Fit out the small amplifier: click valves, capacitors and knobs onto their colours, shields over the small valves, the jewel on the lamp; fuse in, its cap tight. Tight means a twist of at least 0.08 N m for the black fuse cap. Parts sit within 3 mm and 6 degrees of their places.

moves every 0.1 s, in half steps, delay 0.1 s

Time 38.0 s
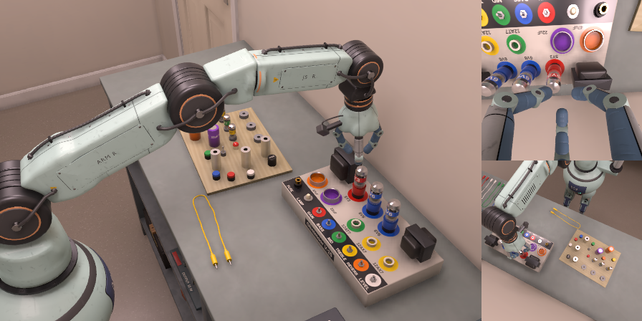C541 R561690481511599506511492599033t500476645i520513645m479512646e475625445

R421492568500498503500t500498501i502500501m499500501
R420500570t500504499i495496498m506496498
R420502570t500499500i501500500m501500500
R421500571t500508497i490494496m510494495
R423500570501498501500t500499501i502501502m497502501
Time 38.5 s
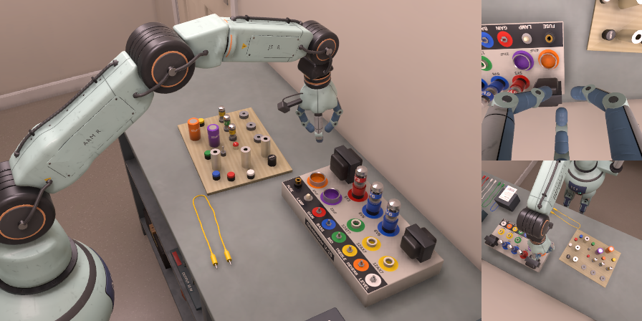C541 R540688500510599506511493599031t500475646i520512645m480511646e462608452

R421500568
R421500568500498503500
R423500570
R423504570
R421506568501498501500
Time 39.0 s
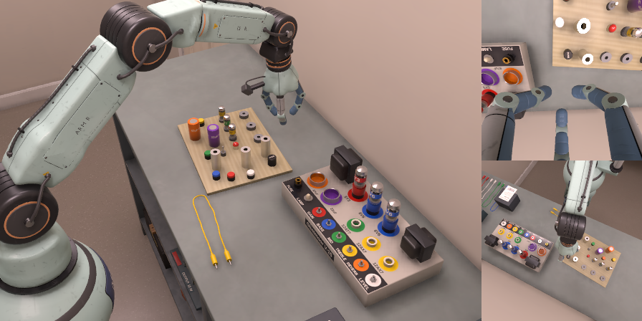C541 R519688519509599507509493599034t500475646i521512647m478513646e451601459

R421510568
R423516570
R424524568500498503500
R427534566
R431544561
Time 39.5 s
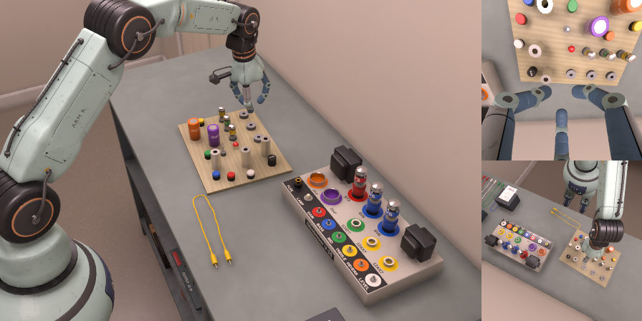C541 R498693537508599507508493599034t500475646i522512647m478513646e442601468

R440560553
R452572543
R470570527
R487558513
R497534503
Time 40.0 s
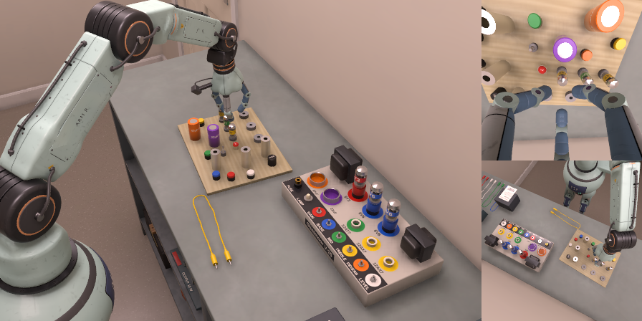C541 R485709548508599507508493599034t500475646i522512647m478513646e439608477

hold
hold
hold
R500516500
R501532501
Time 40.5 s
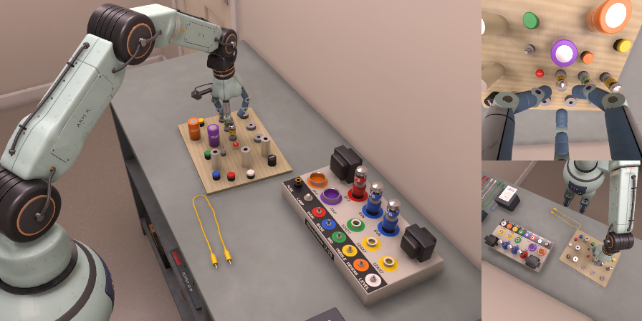C541 R485712549508599507507492599034t500475646i522512647m478513646e439610478

R501542501
R500544500
R500538500
R500526500
R500514500
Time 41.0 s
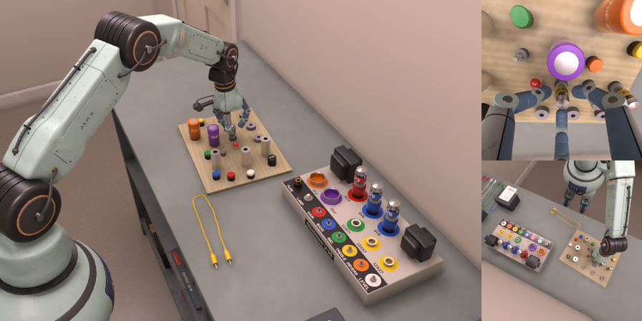C541 R485723549507599507507492599034t500475646i522512647m478513646e441615481

hold
hold
Rt500511500i489494500m510494500
hold
Rt500510500i493496499m510494500
Rt500503499i495497497m504498498
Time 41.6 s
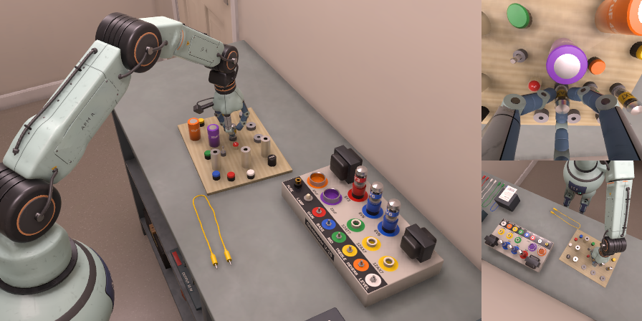C541 R485724549507599507507492599018t500484647i515509648m485509647e441616481

Rt500505496i491494494m507496495
Rt500505497i492495496m506497496
R500488500m505497497
R499466499
R508446486500502500500
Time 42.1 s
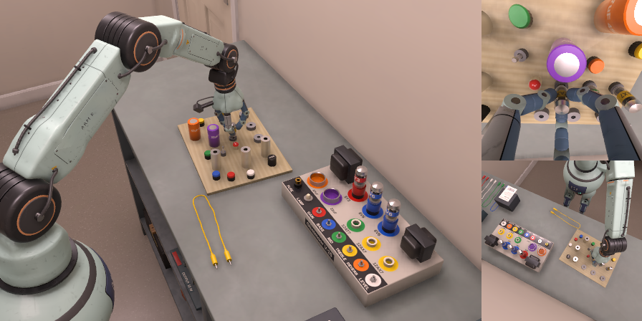C541 R485722549507599507507492599017t500484646i514508647m486508646e441615481

R524432464500506500500
R539436443500510500500
R552450428500512500500
R559468418500512500500
R563480413500514500500
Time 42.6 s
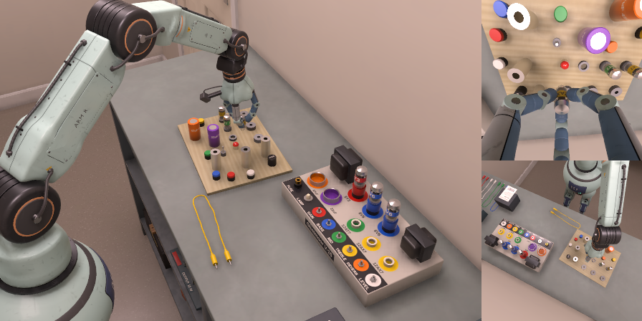C541 R494707535508599507515492599017t500484646i514508647m486508646e442604472

R563486411499516501500
R562490412499518501500
R562494412500518500500
R565496412499520499500
R565498412499520499500i494495497
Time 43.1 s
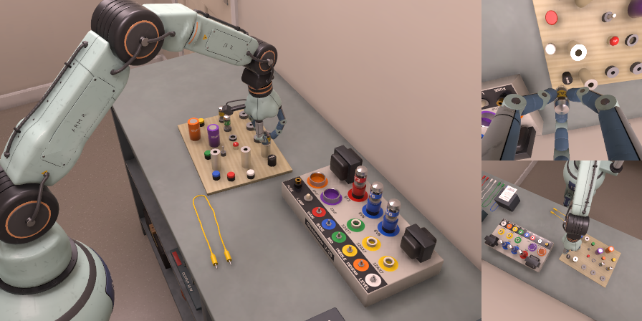C541 R511704511509599506530491595017t500484646i514508647m486508646e448598459

R565498412500520500500
R563500411500520500500
R562500412499520499500
R563500413497520500500
R563500413499520501500
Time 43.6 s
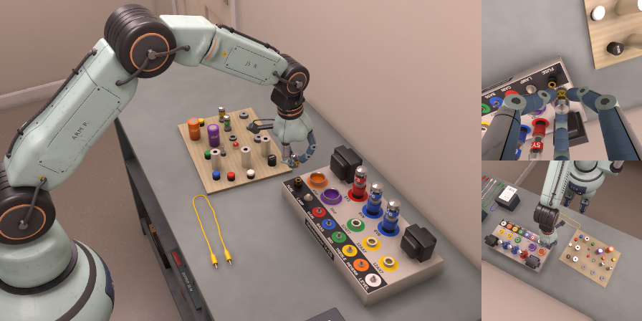C541 R529703487510599504548492587017t500484646i514508647m486508646e455598449

R563500413500520500500
R562500412499520499500
R562500412499520499500
R565500412499520499500
R565502412500518500500
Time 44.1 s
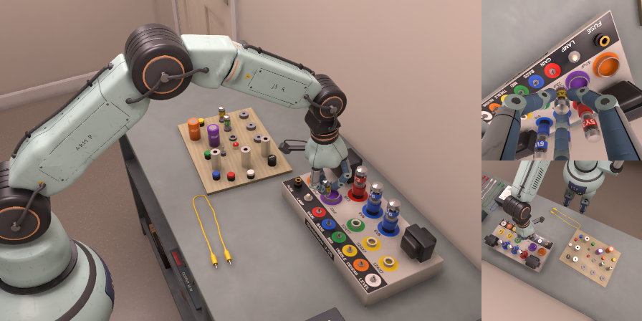C541 R546703463510599502563492577017t500484646i514508647m486508646e464603439

R563502411500516500500
R562502412499514499500
R563504413499514499500
R565508412499514499500
R562510412501512499500
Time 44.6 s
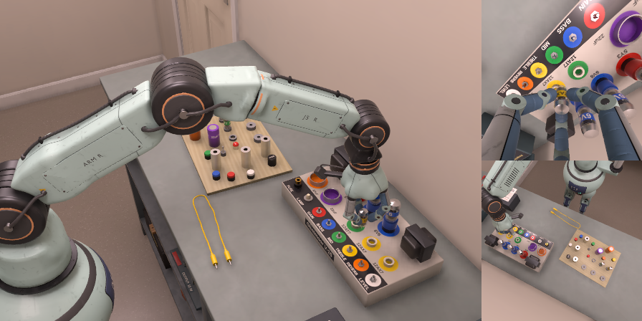C541 R563704439510600500574493567017t500484646i514508647m486508646e474613428

R553514423501508499500t500506497i493494496
R542520440i494495496m504498498
R527520464499500499500i493494496m505497498
R513512484i494495497m504498498
hold
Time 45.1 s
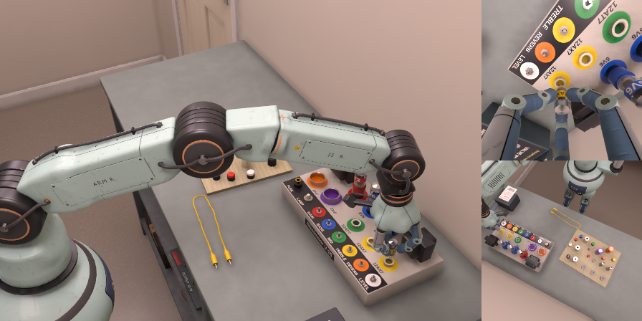C541 R574709423510599500577492563016t500484646i514508646m486508646e482630419

hold
hold
R499510501499500501500t500509495i488491493m510494495
R499520501t500515492i481487488m517490490
R499524501499500501500t500517491i479486486m519489488
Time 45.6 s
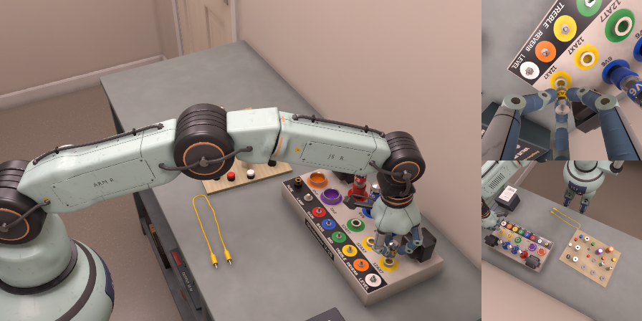C541 R574711424510600500577493564015t500485645i514508646m486508645e483631419

R500522500
R500522500t500518490i478486485m519488488
R501526499t500520488i475485482m521487485
R503524500t500522487i473483479m524485483
R501520499500500503500i471483478m527484480
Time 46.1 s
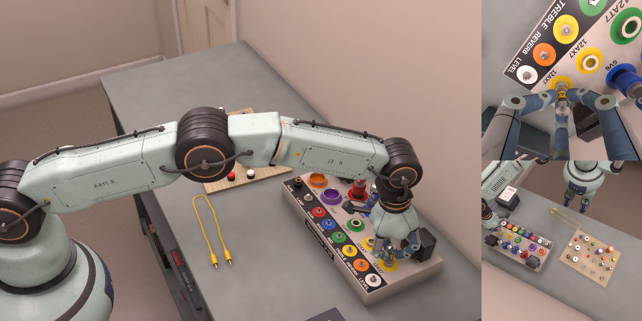C541 R574714424510600499577493564014t500485645i513508646m487508645e483633419

Rm527485480
hold
Rt500517491i477487485m521488486
R501510501t500506497i492495496m508495496
R501506501t500499500i501500500m499500500
R500504500t500497500i502501500m498501500
R500502500t500496500i503502500m497502500
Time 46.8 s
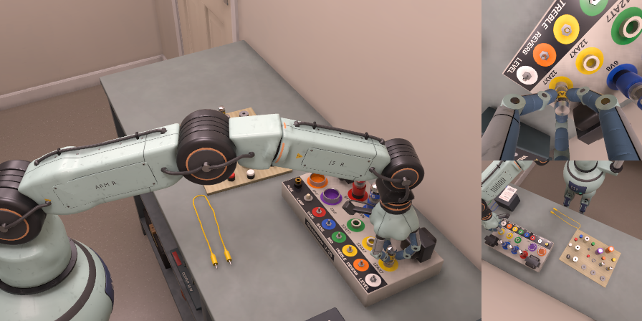C541 R574714423509600499577494564016t500484645i514508646m486508645e483634419

R500482500
R500454500t500496500i505503500m496502500
R497422503500498500500t500496501m496502501
R492406511500494500500t500496501i504502500m496502501
R473428541501492501500t500497501m497502501
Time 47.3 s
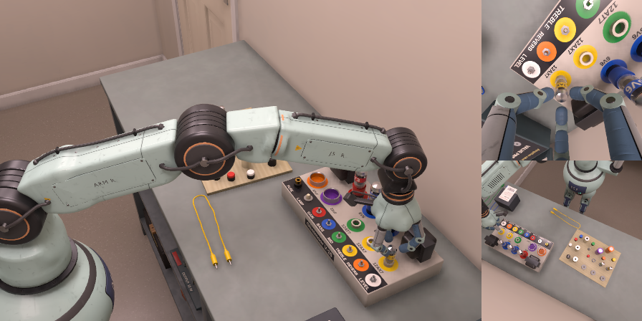C541 R574705424509600499577494564027t500479645i519511646m482510645e482630419

R452460571501492501500t500498501i502501501
R443486587500492500500
R440496592500492500500t500499500
R440500592500492503500
R440500592500490503500
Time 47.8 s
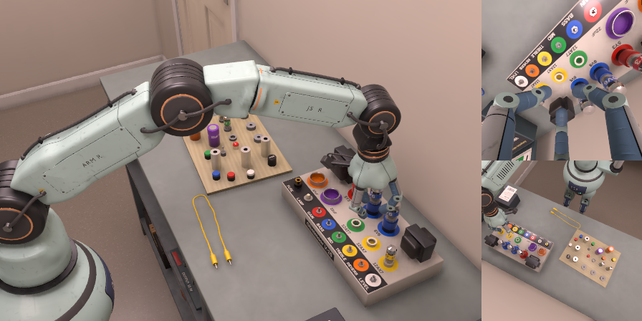C541 R562694442509600500571493570034t500475647i522512647m479512646e473611428

R438500591501488501500
R438500591501490501500
R441500591500490503500
R441500591500488503500
R440500592501488501500
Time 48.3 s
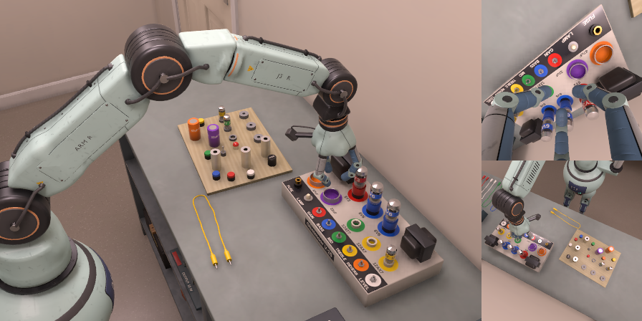C541 R545694467508600501565494576034t500475646i522512647m479512646e463602439

R440500592501488501500
R438502594501486501500
R440500592501486501500
R438498591501488501500
R438500591500488503500
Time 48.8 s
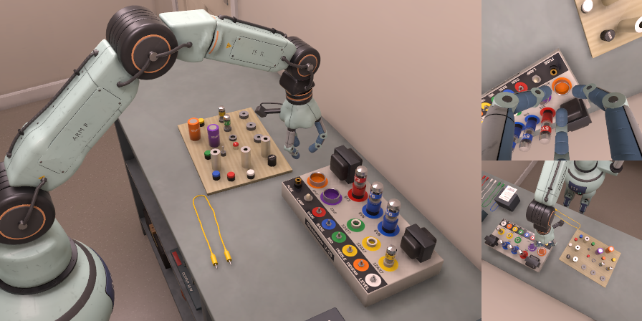C541 R527694494507600503554494584034t500475646i522512647m479512646e454598451

R440502592500488503500
R440502592501488501500
R438500594501488501500
R438498594501488501500
R440500592501488501500
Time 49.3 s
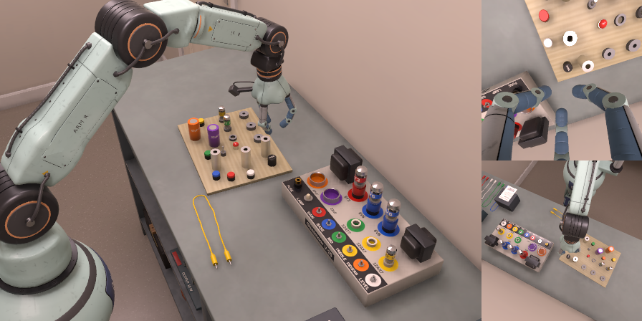C541 R512694517506600503545495589034t500475646i522512647m479512646e449600460

R440502592501488501500
R440504592501488501500
R441506591501490501500
R440508592501490501500
R440514592500490500500
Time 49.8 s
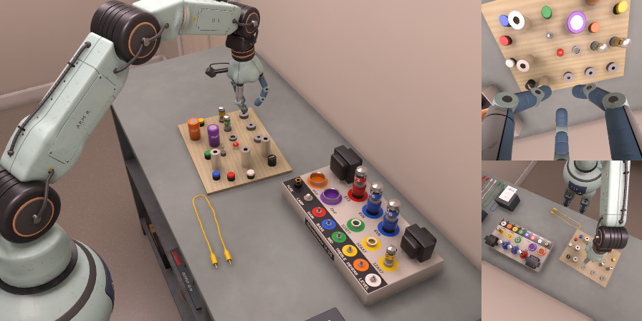C541 R496695542504600504536495593034t500475646i522512647m479512646e443607473

R440524589500492500500
R441534588501492501500
R448548581501492501500
R455562568501494501500
R469566545
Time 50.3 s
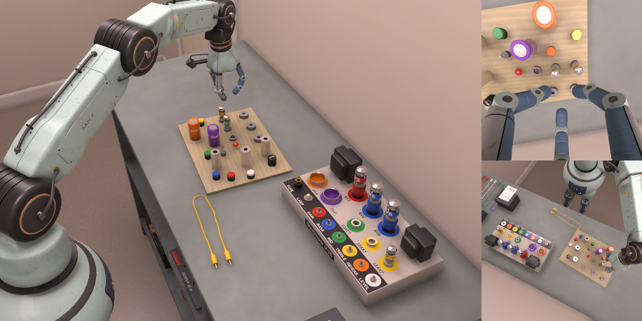C541 R480702565503600504528495596034t500475646i522512647m479512646e437623488

R486560523
R497536509
R500512503
hold
hold
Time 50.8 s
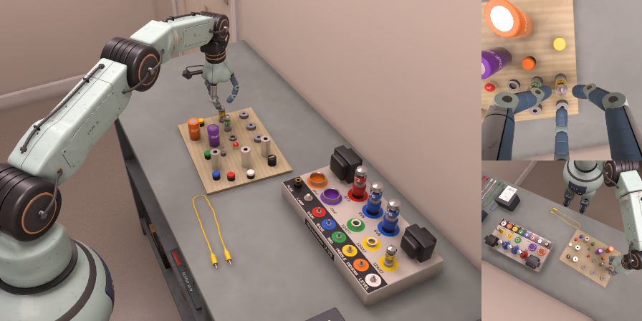C541 R476714572503600504527495596034t500475646i522512647m479512646e436635493

R500522500
R503542500
R503548500
R501538501
R500520500
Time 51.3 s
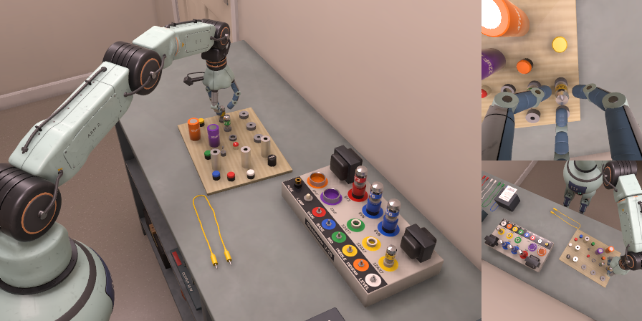C541 R476721572503600504527495596034t500475646i522512647m479512646e436638494

hold
R500500500
Rt500505500i494497499m504498500
Rt500511500i489494499m510495500
Rt500511500i489494500m510494500
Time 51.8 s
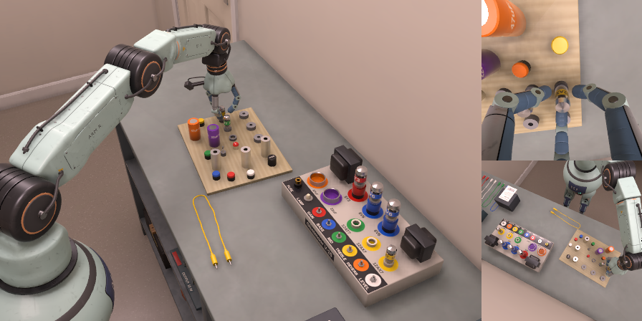C541 R476724572503600504527495596032t500476646i521512647m479512646e437640494

Rt500502499i497498499m503498499
Rt500505497i492495495m507495495
Rt500510494i486492491m513492491
R500496500t500512494i485492491m515492491
R500476500i486492492m514493493
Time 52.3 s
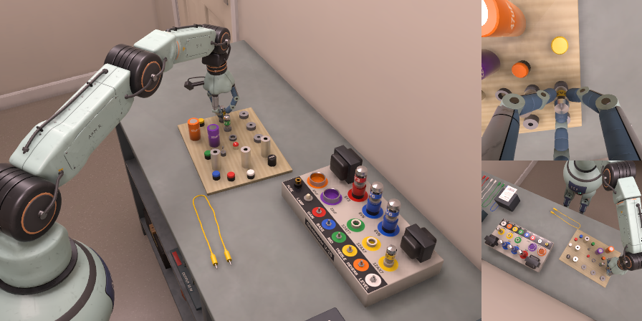C541 R476724572503600504527495596016t500483646i514508645m486507645e437640494

R501454496t500511495
R513434479
R527424459
R542434438
R553454420
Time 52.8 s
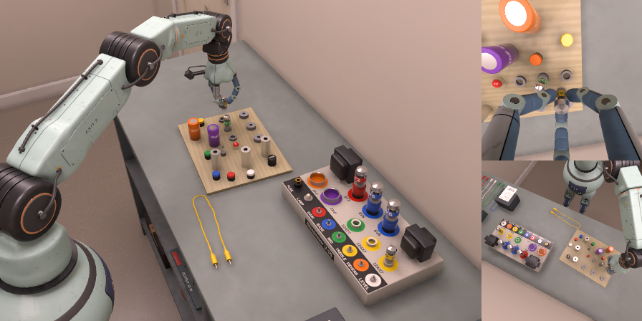C541 R479711568503600505527495596015t500484645i513508645m486507645e437628490

R559470412
R560478411499502499500
R562484409
R562490409
R560494411499502501500
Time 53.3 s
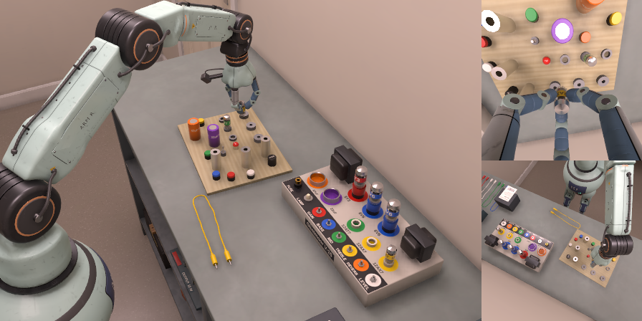C541 R495702545504600505528495596015t500484645i513508645m487507645e443611476

R562496412
R562498409
R562500409499502499500
R562500409
R562500409
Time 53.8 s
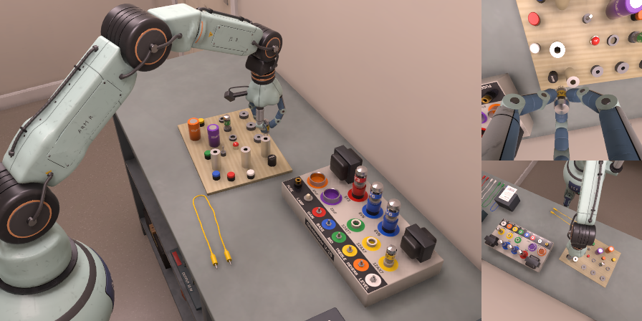C541 R513702518503600504529495595015t500484645i513508645m487507645e452604461

R562498409500502500500
R562500409i487491492
R562500409
R560500411
R560500411499502499500
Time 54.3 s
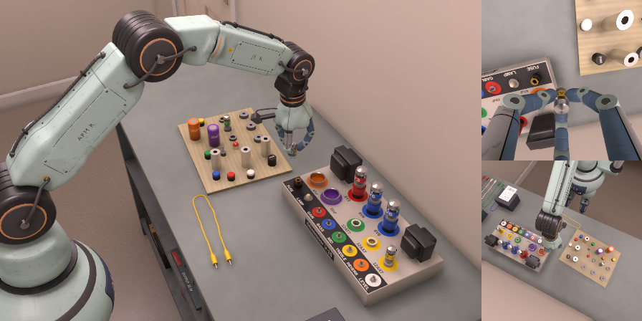C541 R528701496503600505530495595015t500484645i514507645m487507645e458603452

R562500409
R562500409
R562500409500502500500
R562500409
R562500409
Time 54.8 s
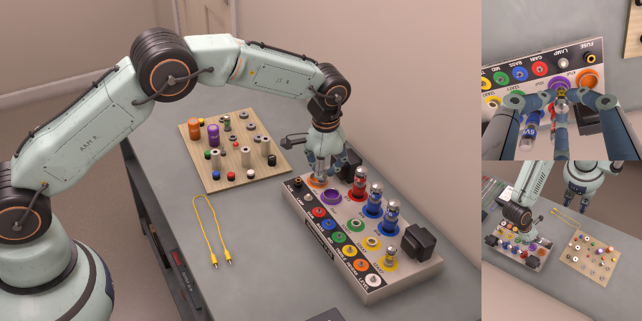C541 R544701471503600504532495595015t500484645i514507645m487507645e466607441

R560502411
R562504409499502499500
R560512411
R557522416
R543534436
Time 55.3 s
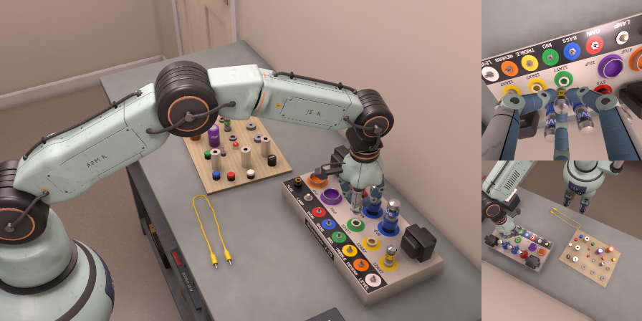C541 R561702447503600504533495594015t500484645i514507645m487507645e476618429

R527540462
R513526484
R504510496
hold
hold
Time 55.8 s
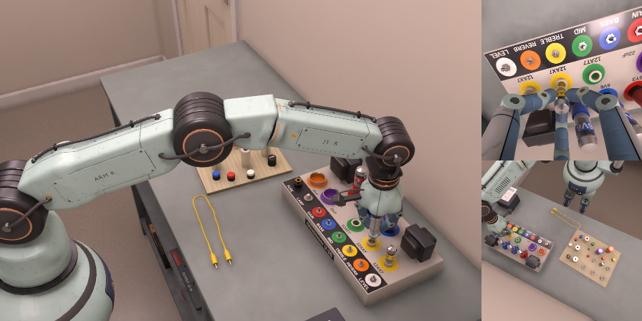C541 R568709437503600504533495594015t500484645i514507645m487507645e481628425

R499508501497500503500t500514493i483489490m516492491
R500516503494500503500t500521488i475484482m525487483
R500520503t500523487i473483480m526486481
R501518501i473483479m526485481
R500522500
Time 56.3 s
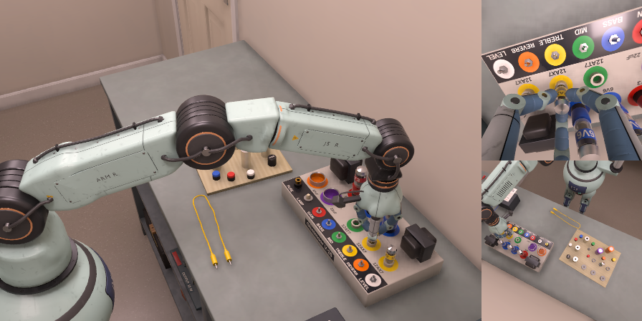C541 R567712438502600502533498594014t500485645i514507645m488507645e482631426

R500526500
R500526500
R500522500500500503500i472485479m526485480
hold
hold
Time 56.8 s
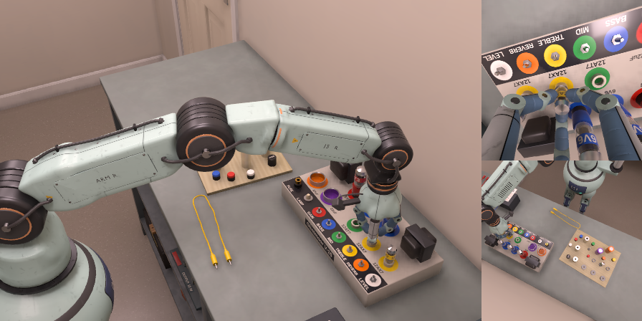C541 R567714437502600502533498595014t500485645i513507645m488507645e482632426

R500510500t500516491i478488486m521488486
R500504500t500506497i492495496m508496496
Rt500499500i501500500m499500500
R500502500t500497500i502501500m498501500
R500482500t500496500i503502500m497502500
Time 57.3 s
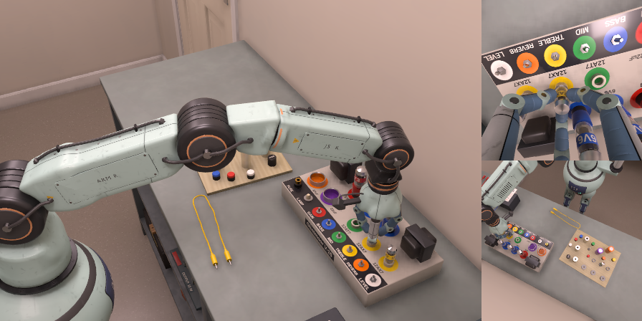C541 R567714438502600502533498595017t500483645i515508645m486508645e482632426

R500458500i502501500m498501500
R496428504t500499500
R487414513t500497501i503502501m496502501
R469430543t500496501i504503501m495503501
R451458570500498500500t500496501i504503501
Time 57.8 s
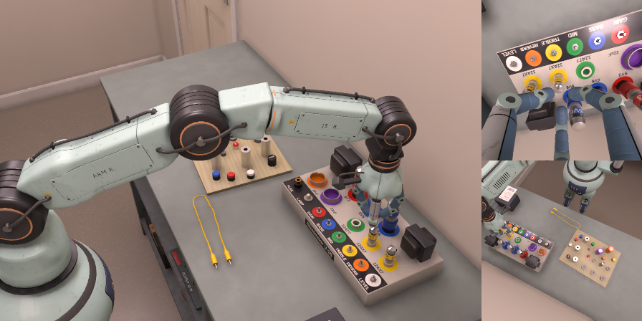C541 R566698440502600502533498594025t500479646i518510646m482510645e480626426

R440480587500496500500t500497501m497502501
R437490589499496501500
R438498588500496503500i501501500
R438500588501496501500t500499500
R437500589501496501500
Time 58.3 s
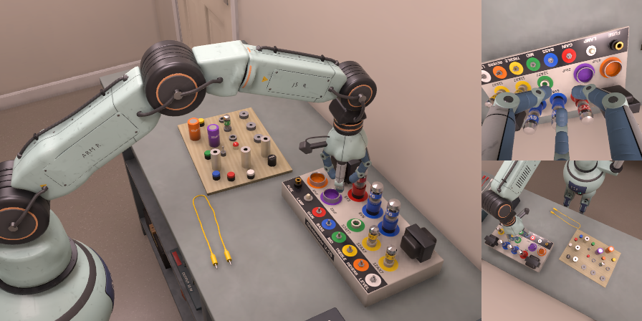C541 R550694463501600501530498596033t500475647i521512646m479512646e469609436

R437498589499496501500
R438500588499494501500
R438500588501494501500
R440500587501494501500
R440500587
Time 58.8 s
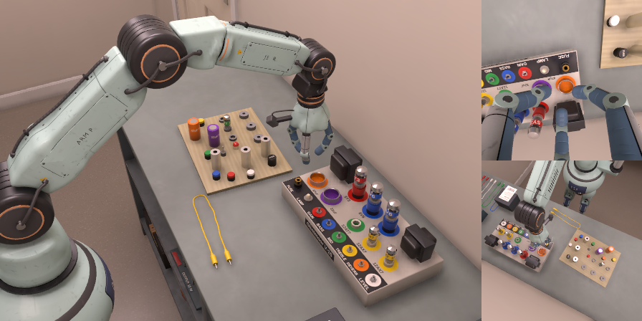C541 R531694489501600501525499597034t500475647i522513646m479512647e459602449

R437500589500494500500
R438500588500494500500
R438500588500494503500
R438502588500494503500
R438502588
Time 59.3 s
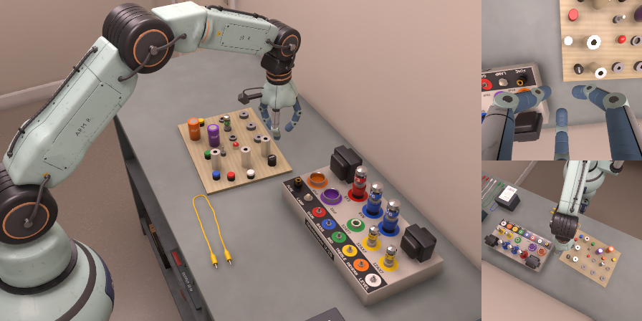C541 R516694510500600501520499598034t500475647i522513646m479512647e452601457

R437502587500496500500
R437502587500494500500
R438506588500494500500
R438510588501496501500
R440516587501496501500
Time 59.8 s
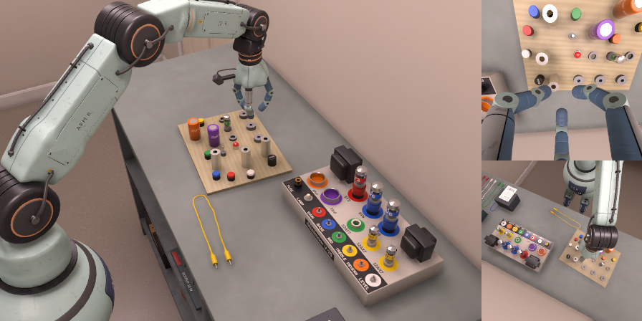C541 R499695534501600500516500599034t500475647i522513646m479512647e446605469

R440524587501496501500
R441532582500496500500
R447548577500496500500
R457562564
R472566543
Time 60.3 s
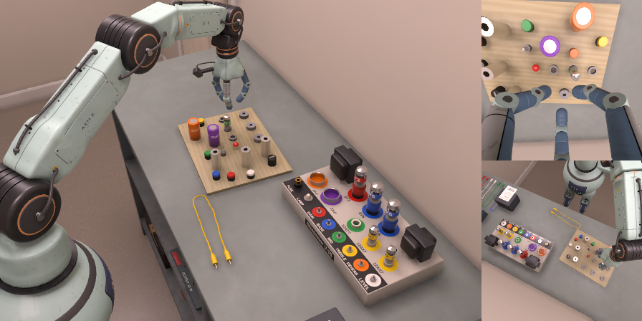C541 R483706558500600500512500599034t500475647i522513646m479512647e439621485

R486556520
R496534507
R499512501
hold
hold
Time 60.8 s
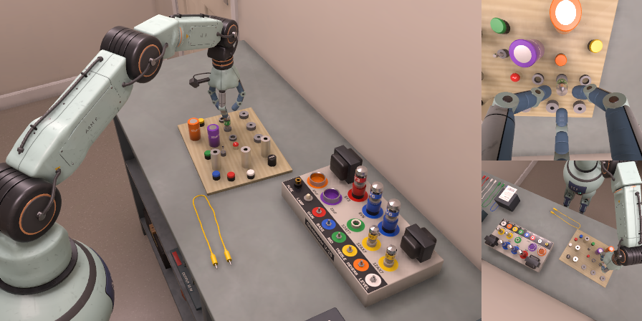C541 R481714560500600500512500599034t500475647i522513646m479512647e439626488

R500522500
R500544500
R500548500
R500538500
R500522500
